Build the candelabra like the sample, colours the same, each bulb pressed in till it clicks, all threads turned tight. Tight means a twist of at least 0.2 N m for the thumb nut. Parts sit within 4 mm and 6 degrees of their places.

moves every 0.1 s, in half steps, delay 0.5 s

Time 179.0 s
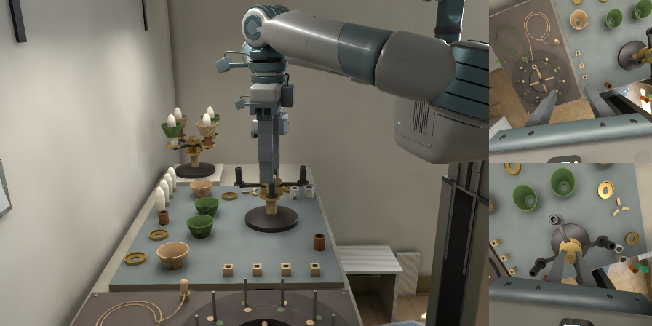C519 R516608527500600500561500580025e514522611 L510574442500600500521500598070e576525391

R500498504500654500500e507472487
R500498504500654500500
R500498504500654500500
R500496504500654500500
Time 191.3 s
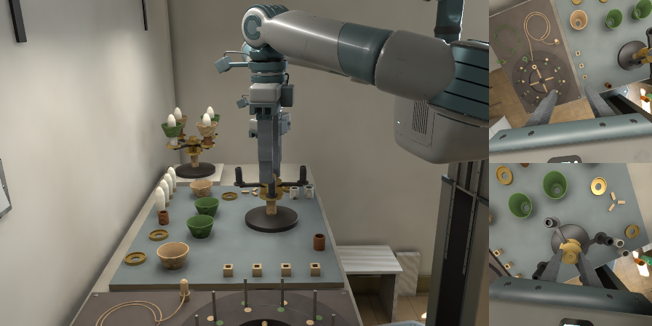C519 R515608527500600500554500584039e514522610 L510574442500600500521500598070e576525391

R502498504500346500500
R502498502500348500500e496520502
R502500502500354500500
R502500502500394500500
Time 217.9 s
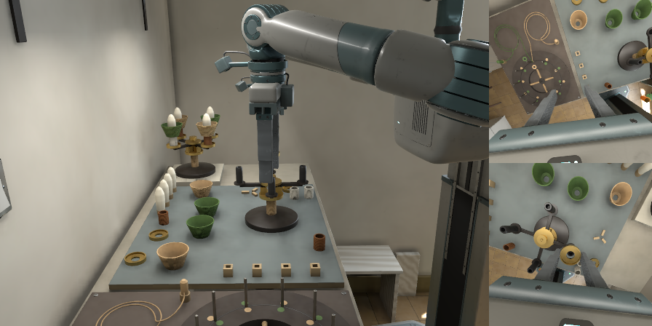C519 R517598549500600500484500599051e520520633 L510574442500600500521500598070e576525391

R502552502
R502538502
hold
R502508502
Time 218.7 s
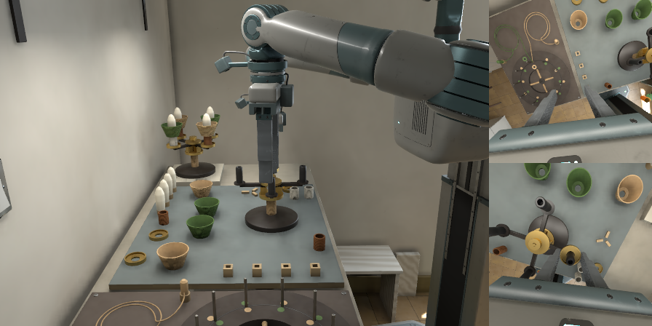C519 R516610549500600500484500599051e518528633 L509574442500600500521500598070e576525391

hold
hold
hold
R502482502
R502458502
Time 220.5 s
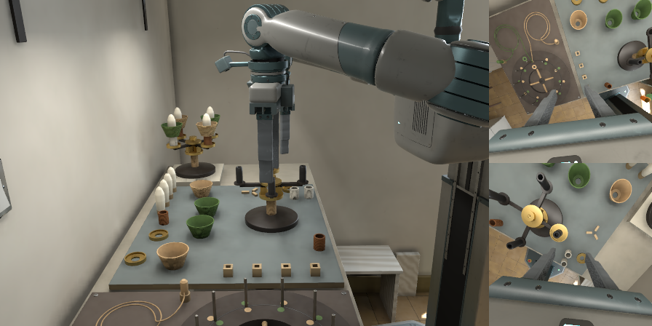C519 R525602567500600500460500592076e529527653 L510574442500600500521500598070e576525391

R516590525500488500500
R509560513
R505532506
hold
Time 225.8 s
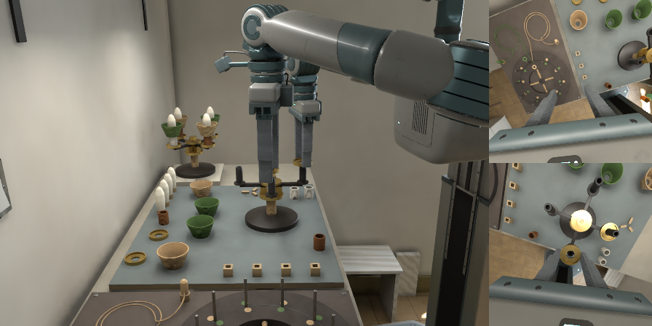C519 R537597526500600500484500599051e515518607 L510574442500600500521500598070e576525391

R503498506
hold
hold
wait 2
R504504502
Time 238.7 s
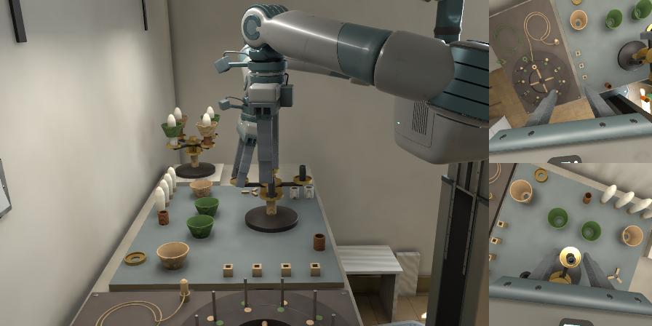C519 R492610528475597496484500599065e514527614 L509574442500600500521500598070e576525391

R537422619501502488500 L381580561501484516500
R540440633503502488500 L379582559501484516500
R543452639503500488500 L379582559502484518500
R543458643503500488500e561494623 L379582557502484518500e431542581
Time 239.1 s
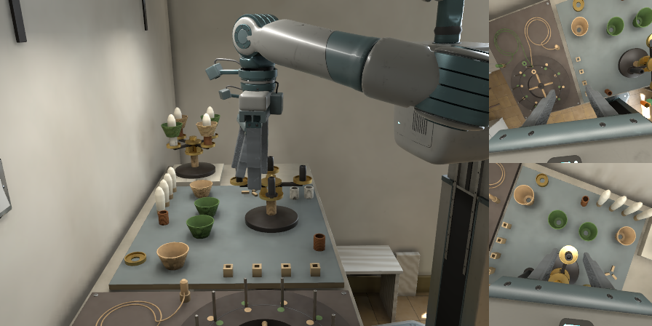C519 R493601530475597496484500599065e515522617 L502579445497600501518500598076e571527395

R543460643503502486500e569496622 L379582557500484518500
R543460643503502486500 L379580557500484518500
R545462643503502486500 L379580557500484518500
R543460643503502488500 L379580557500484518500
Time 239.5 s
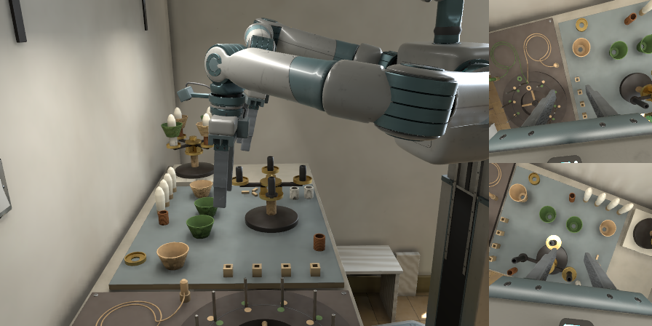C519 R497588546480598496485500599070e522515633 L484592454490600501510500600076e559534404

R545460643503500488500 L378582555500484518500
R543460641503500488500e587518595 L380582555498484518500
R545466639503502486500 L386584552498484518500
R542472633503502488500 L394582548498484518500
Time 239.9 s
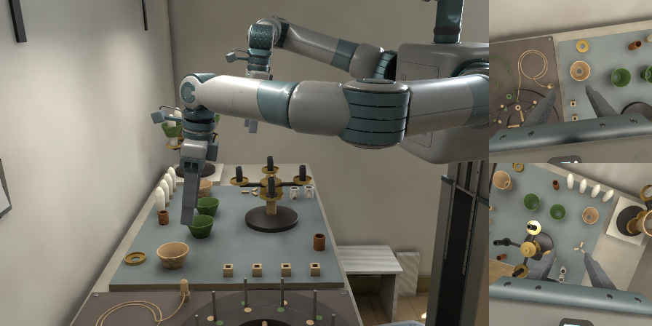C519 R503582568486599497485501599070e532514653 L464605463482598500501500600076e549540416

R536486613503502488500 L413576538497488514500
R527500582 L438564526499492510500
R519508551 L465546513499494508500
R510508523
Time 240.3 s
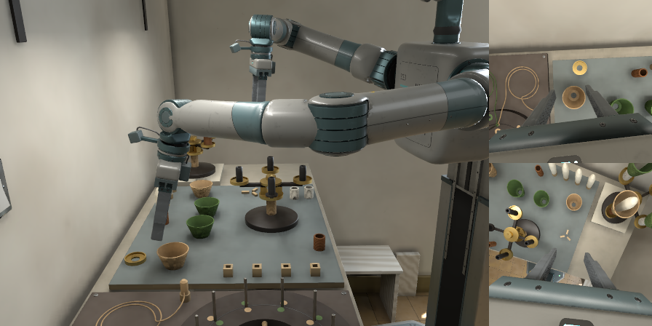C519 R510576591493600498486501599070e546518671 L445618472475597498492500600076e539548434

L496510498
hold
hold
hold
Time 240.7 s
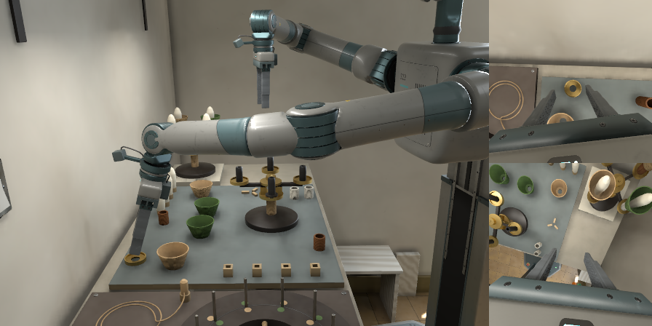C519 R515573611499600499487501599070e560523683 L429631479468595495485500599076e532558457

hold
hold
R504496496
R503496494 L506496495
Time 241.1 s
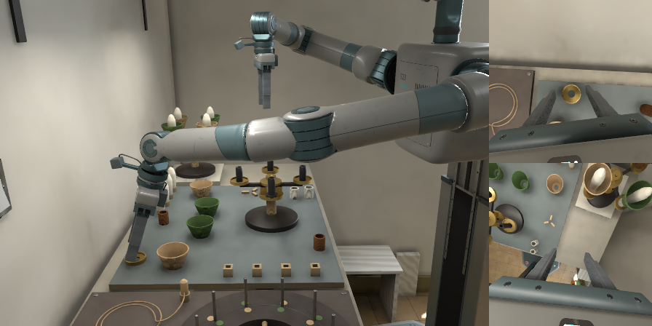C519 R516574613500600500487500599070e560524684 L428634479466594494484500599076e532558458

hold
hold
hold
hold
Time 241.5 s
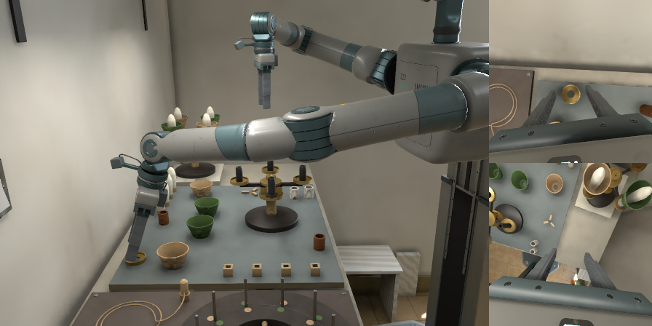C519 R516574613500600500487500599070e560524684 L428634480466594494484500599076e532559458

L506512497
L506526497
L506532497
L506528497
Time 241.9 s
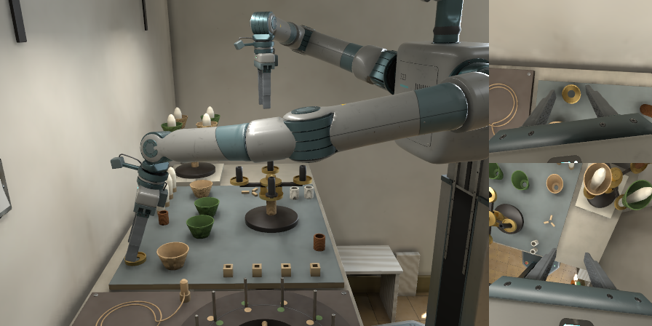C519 R516574613500600500487500599070e560524684 L428634479466594494484500599076e532558458

L504516500
hold
hold
L506498497500500500460
L506498497500500500460
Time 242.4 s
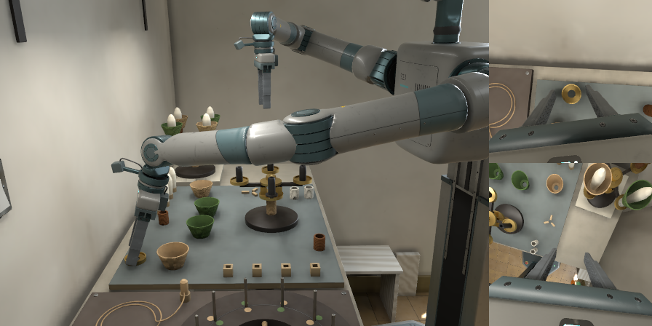C519 R516574613500600500487500599070e560524684 L428637479466594494484500599076e532560458

L506498497500500500460
L504498498500500500460
L504494500500500500490
L508478499500500500490
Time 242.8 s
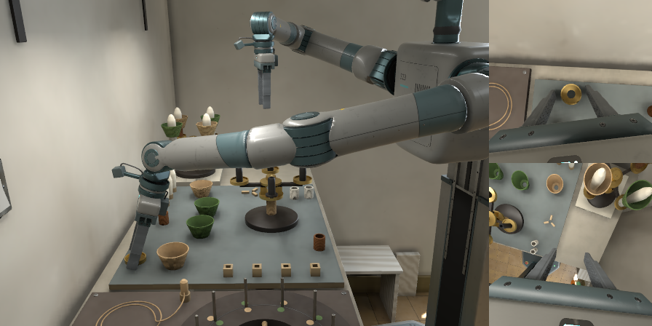C519 R516574613500600500487500599070e560524684 L428639479466594494484500599076e532562459

L514458503500500500490
L535440507
L560430515
L586426522
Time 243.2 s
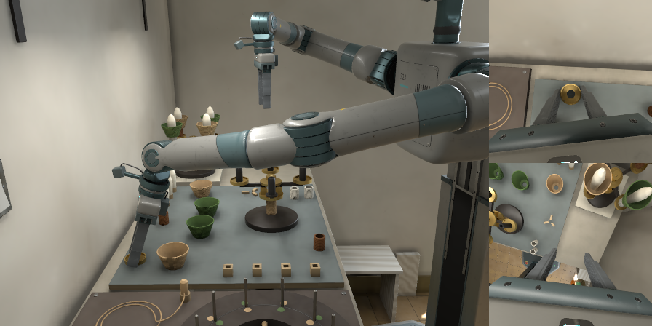C519 R516574613500600500487500599070e560524684 L428639479466594494484500599051e532562459

L607426529
L621426533
L628428535
L632430536
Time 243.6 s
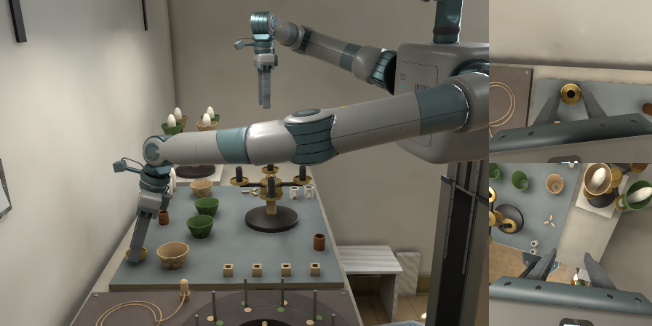C519 R516574613500600500487500599070e560524684 L430633480466594494484501599051e533557451

L632430536
L632430536
L632430536
L632430536
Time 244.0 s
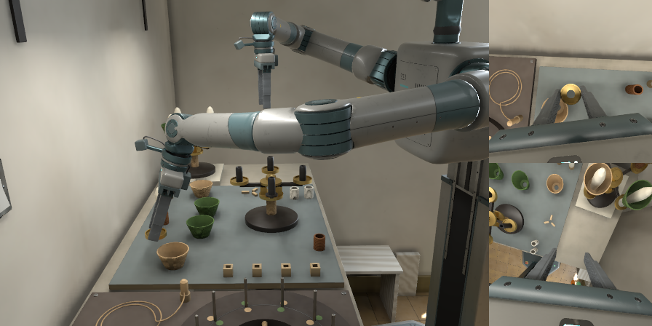C519 R516574613500600500487500599070e560524684 L446622485465594494484500599051e538549436

L632430536
L630430537
L630432537
L632434538
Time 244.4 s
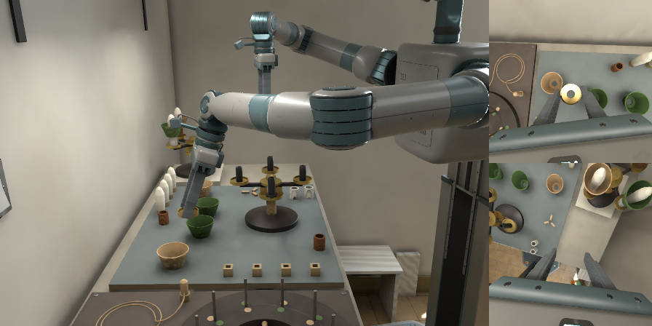C519 R516574613500600500487500599070e560524684 L466611491465594494484500599051e542541427

L632438538
L624456535
L609482530
L582510521
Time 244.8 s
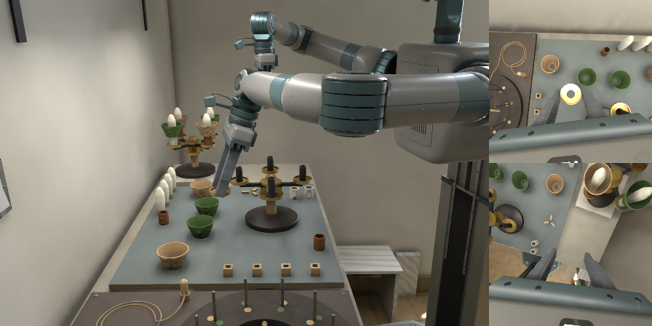C519 R516574613500600500487500599070e560524684 L483602496465594494484500599051e544536423

L553530513
L527530506
L512522503
hold
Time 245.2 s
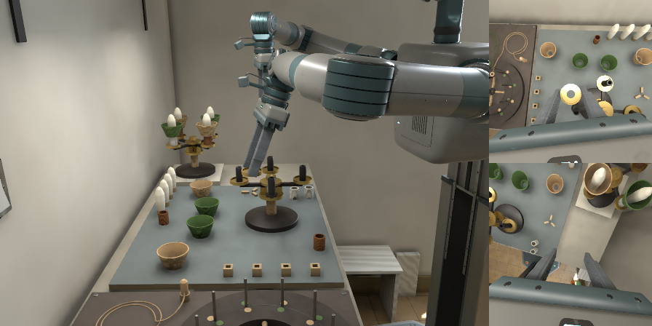C519 R516574613500600500487500599070e560524684 L503592502466594494484500599051e546529423

L504502500
hold
hold
hold
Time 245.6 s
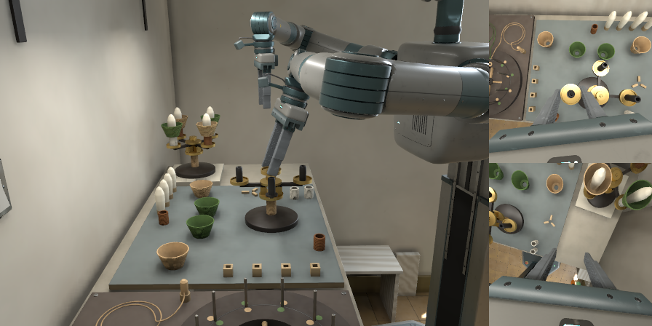C519 R516574613500600500487500599070e560524683 L513595505466594494484500599051e545530425

hold
hold
L502498498
hold
hold
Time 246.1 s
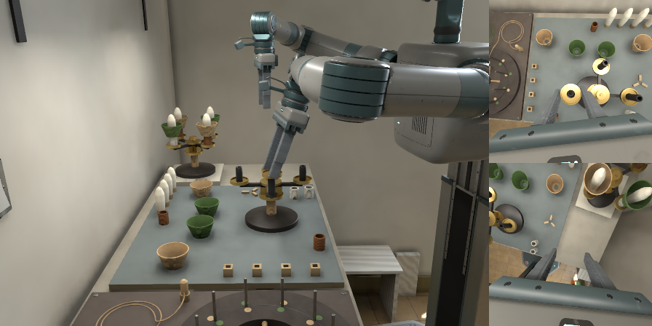C519 R516574613500600500487500599070e560524684 L513597505467594494484500599051e544531425

L502506498
L502512498e500504498
L502526498
L504538498
L504550498
L504558498
L504550498
L502538498
hold
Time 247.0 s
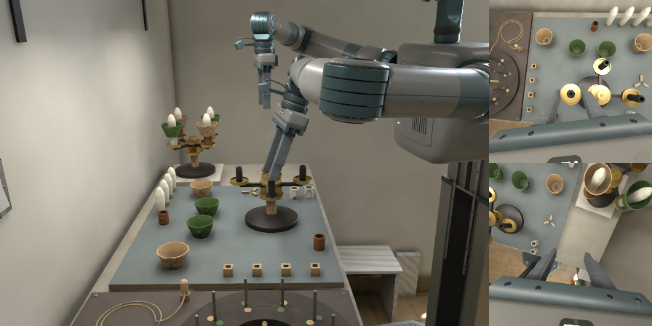C519 R516574613500600500487500599070e560524683 L513598505466594494484500599051e544532425

hold
hold
hold
L504502498500500500514
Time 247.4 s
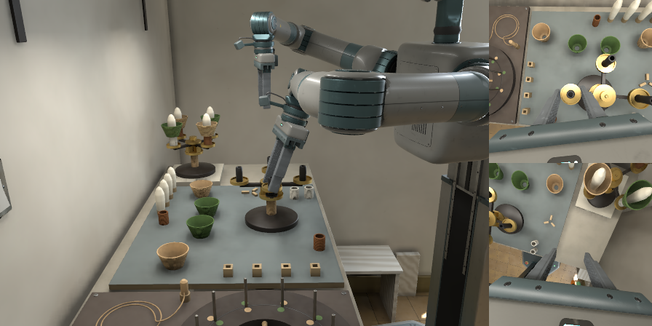C519 R516574613500600500487500599070e560524683 L513607505466594494484500599051e544537425

hold
hold
L502498500
L502484500
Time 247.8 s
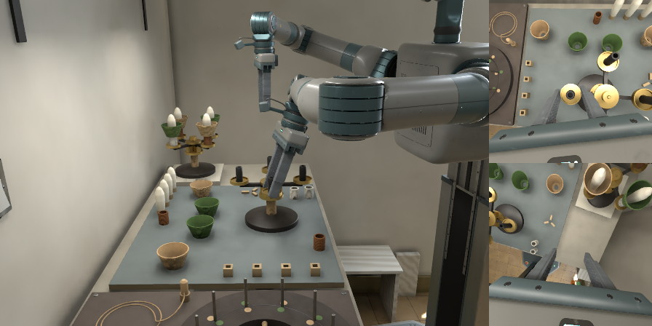C519 R516574613500600500487500599070e560524683 L513609505466594494484500599051e543539425

L502464500
L506436495
L511410491502500498500
L523408484501500494488
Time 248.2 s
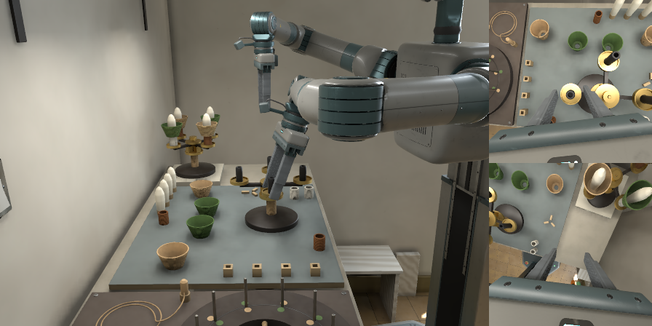C519 R516574613500600500487500599070e560524683 L513610505467594494484500599065e543539425

L538428476503500488500
L555474465502500482500
L568524456504500478500
L578566449504500474500e529546447
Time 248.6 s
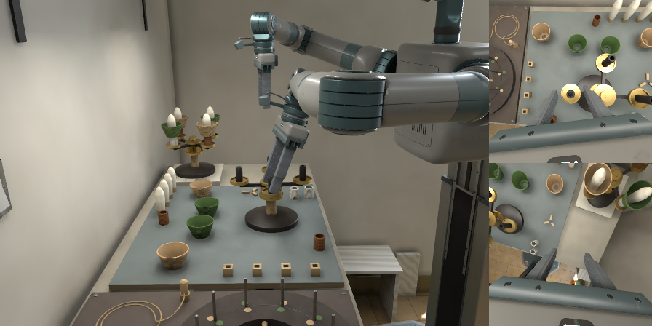C519 R516574613500600500487500599070e560524683 L514602505467594494484500599065e544534424

L582590446504500474500e533562441
L582602446504500474500e535570443
L580606451504500474500e535574447
L576606453504500476500e538574450
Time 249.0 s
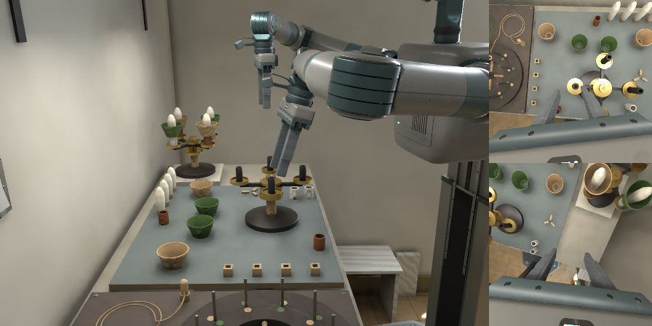C519 R516574613500600500487500599070e560524683 L519594501473596496484500599053e547529421

L568602458504500478500e536568459
L553588465502500482500e531560465
L536568477
L521546486
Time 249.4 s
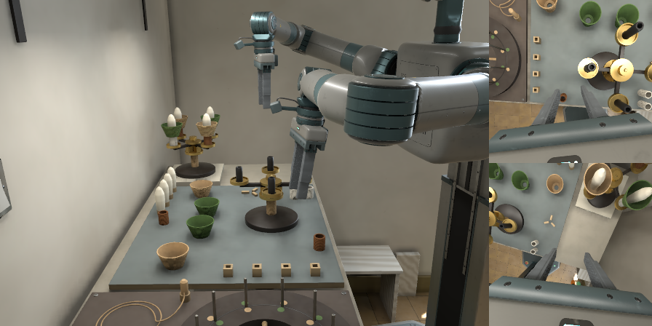C519 R516574613500600500487500599070e560524684 L531608493486599498484500599053e552537412

hold
L506510497
hold
hold
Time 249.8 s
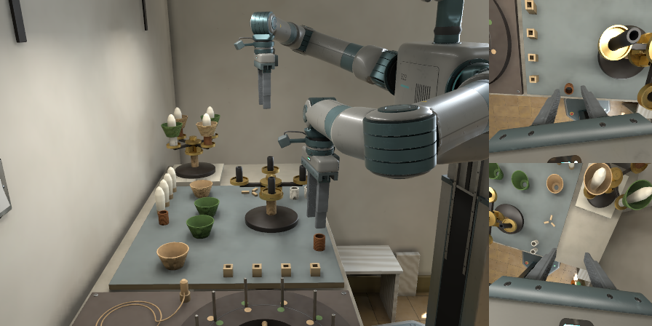C519 R516574613500600500487500599070e560524684 L541625487499600500484500599053e558550404

hold
L502512500
L502528500
L502540500
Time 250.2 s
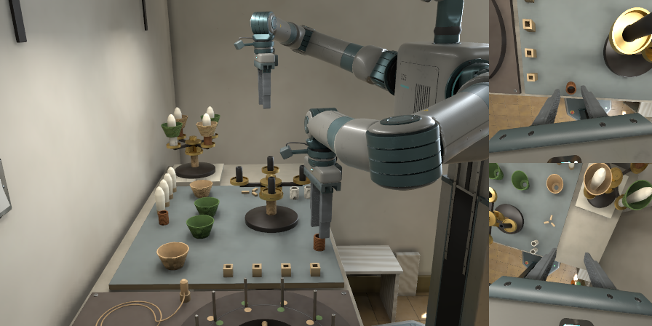C519 R516574613500600500487500599070e560524683 L543628486500600500484500599053e559552404

L502544498
L502538498
L502528498
L502516500
hold
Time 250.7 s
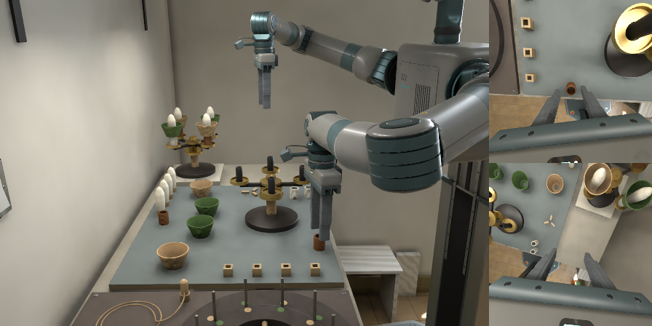C519 R516574613500600500487500599070e560524683 L543632486500600499484500599053e559555404

hold
L502500500500500500473
hold
hold
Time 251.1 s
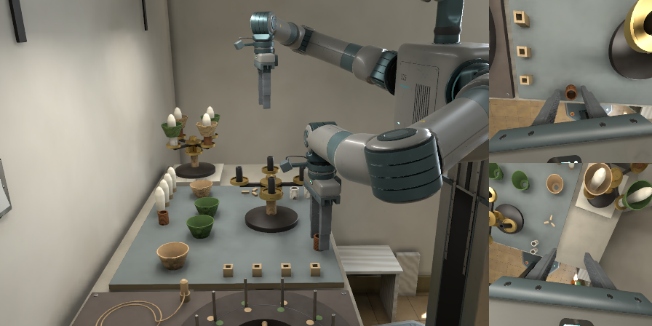C519 R516574613500600500487500599070e560524683 L543637486500600500484500599053e559558404

L502498498500500500497
hold
hold
L502496500
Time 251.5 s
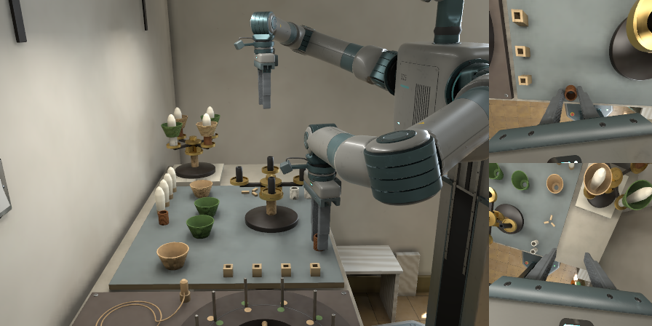C519 R516574613500600500487500599070e560524683 L543637486500600499484500599028e559559404

L502478502
L501454508
L498426526
L496404547
Re496502498 L494394569e447430557
Re498492496 L493390581
L492390587
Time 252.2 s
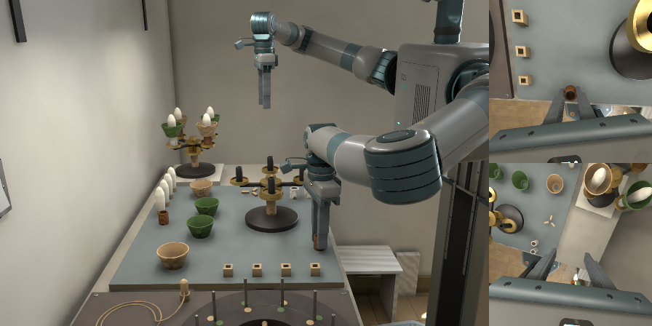C519 R516574613500600500487500599070e560524683 L543637486500600499484501599028e559558404

L492390589
R504498498 L492392591
L492394591
L492398591
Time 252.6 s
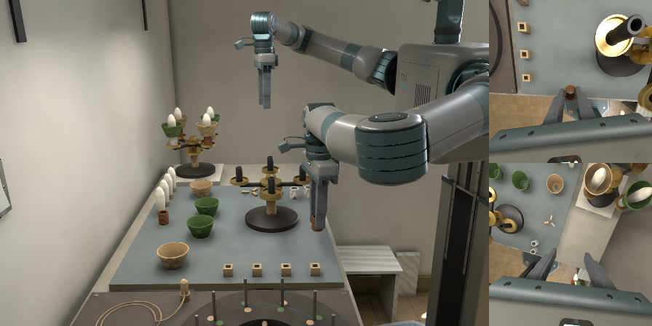C519 R516574612500600500487500599070e560524683 L542624492500600499484500599028e554550409

L492408589
L493438581502500500500e473454579
L496470565
L498502542
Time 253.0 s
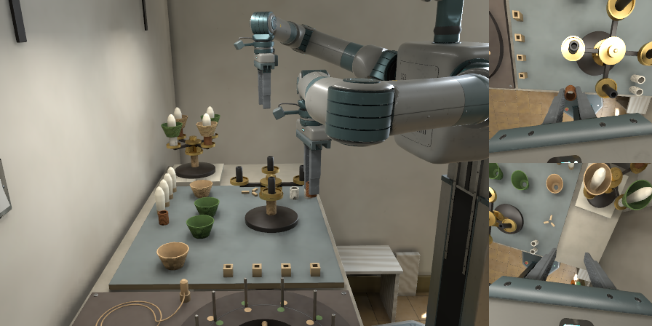C519 R516574613500600500487500599070e560523684 L540607506500600499484501599028e545538422

L500520522
L501522508
hold
L502506500
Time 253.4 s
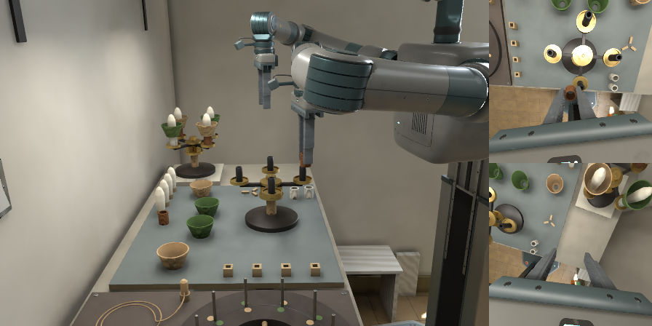C519 R516574613500600500487500599070e560523683 L538593520500600499484501599028e539528436

hold
hold
hold
L502504498
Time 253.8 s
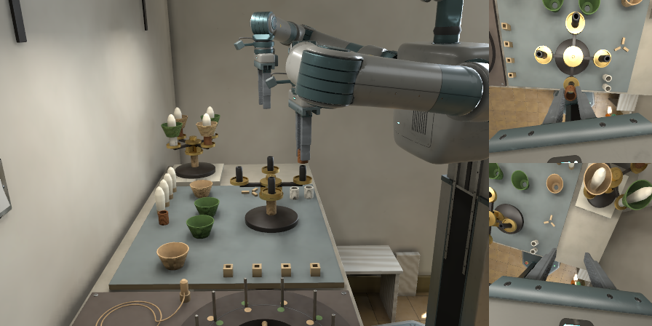C519 R516574613500600500487500599070e560523683 L537594526500600500484500599028e537529441

L504512498
L504524500
L504534500
L504546500
L502552498
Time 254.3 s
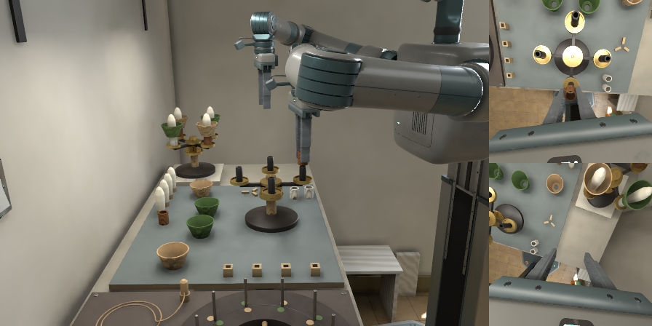C519 R516574613500600500487500599070e560523683 L537595526500600500484500599028e537529441

L502546498
L502534498
L504520500
hold
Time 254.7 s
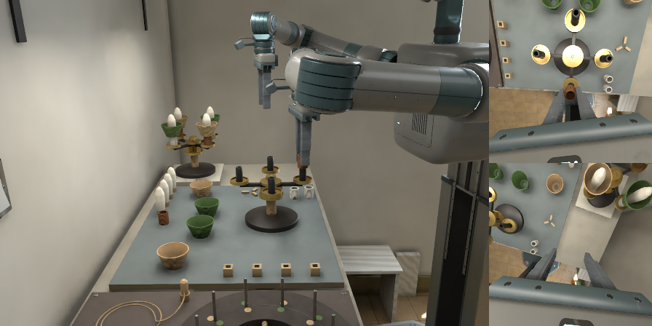C519 R516574613500600500487500599070e560523683 L537598526500600500484500599028e537531442

hold
hold
L502500498500500500514
hold
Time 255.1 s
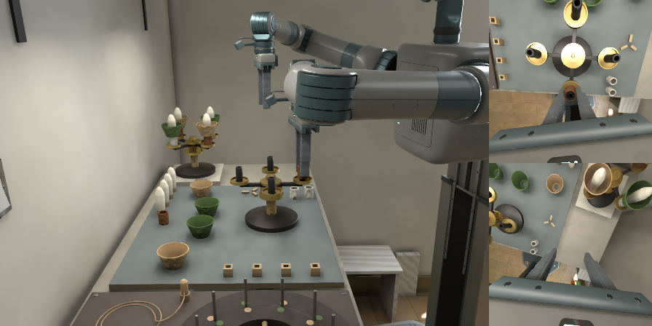C519 R516574613500600500487500599070e560523683 L537606526500600500484500599028e536537442

hold
hold
L504494498
L504472498
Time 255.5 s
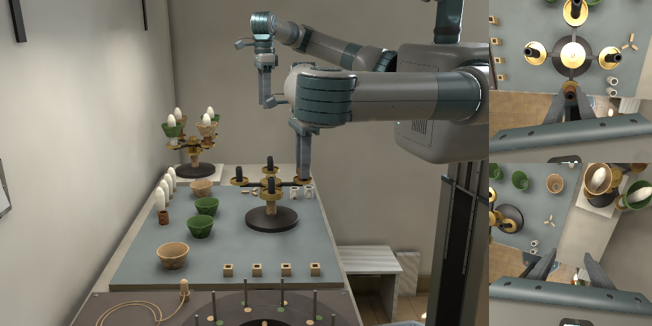C519 R516574613500600500487500599070e560523683 L537606526500600500484500599028e536537442

L500444498
L488408499500502502500
L472388501500504502511e510426501
L440400499499506506500
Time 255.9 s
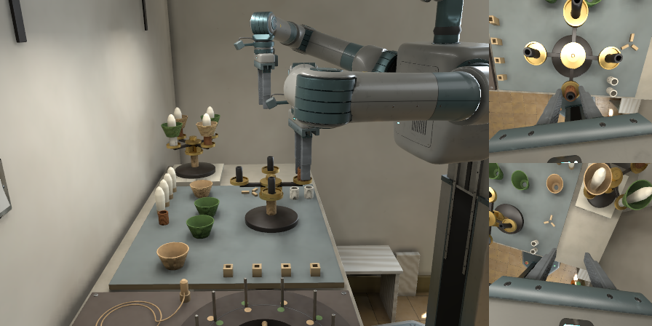C519 R516574613500600500487500599070e560523683 L537607526500600500484500599042e536537442

L406428500499508510500
L380472501499508512500
L362504502499510514500
L356530503499510516500
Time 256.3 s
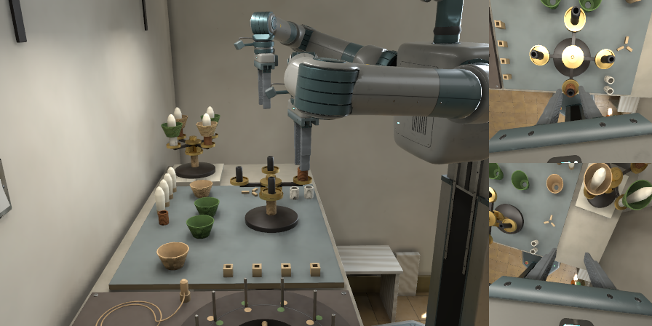C519 R516574613500600500487500599070e560523683 L536598526500600500484500599042e536533442

L354540501497512516500
L354546501498512518500
L352548501498512518500
L352548501500510518500
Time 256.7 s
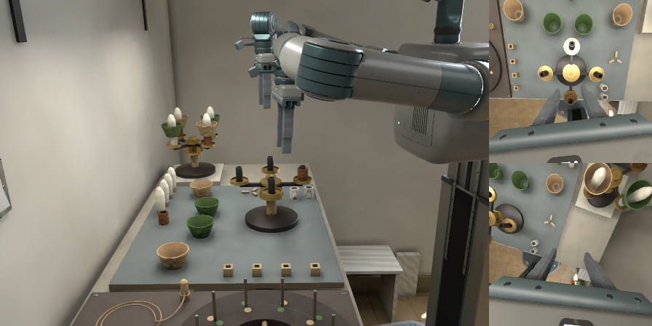C519 R516574613500600500487500599070e560523683 L522587527495600499488500599053e537525443

L352548501500510518500
L352548501500510518500
L352546503500512520500
L352548503502512518500
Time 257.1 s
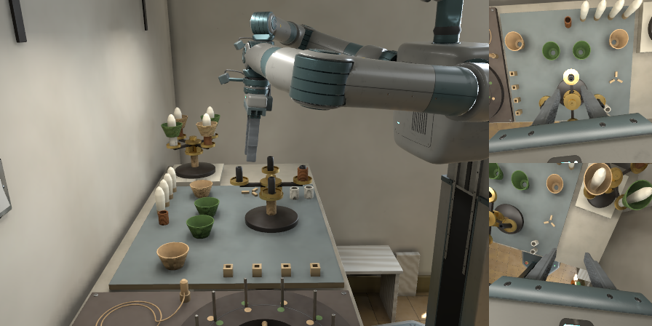C519 R516574613500600500487500599070e560523683 L496594528487599499495500600053e534531448

L354550503502512518500
L358560503502510518500
L368570502502510518500
L390586502501508516500
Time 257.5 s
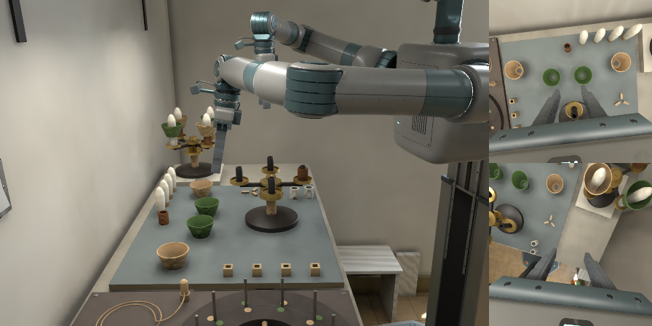C519 R516574613500600500487500599070e560523683 L475601528480598500500500600053e532535454

L414596500499508514500
L446590499
L472570499
L490544499
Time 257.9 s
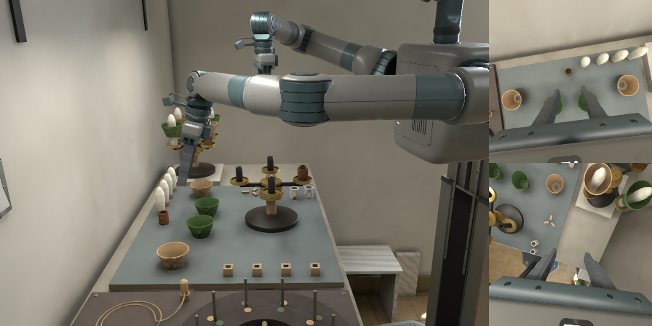C519 R516574613500600500487500599070e560523683 L452609529473596502506500600053e530542464

hold
hold
hold
hold
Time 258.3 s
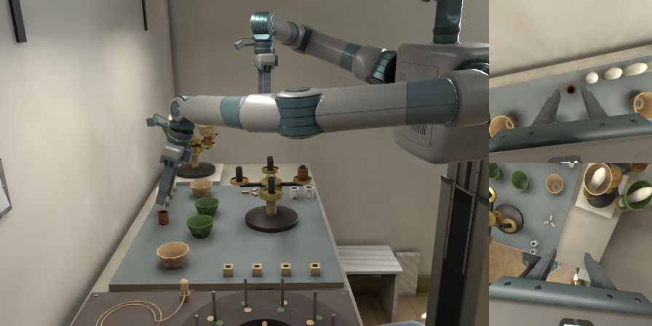C519 R516574613500600500487500599070e560523683 L438624529467594503510500599053e530553477

hold
L504512500
L504526500
L504538500
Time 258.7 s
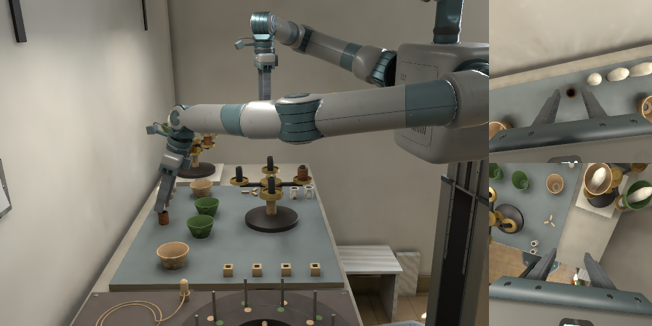C519 R516574613500600500487500599070e560523683 L438627529466594503510501599053e530555477

L504542500
L504536500
L504526500
L504516498
hold
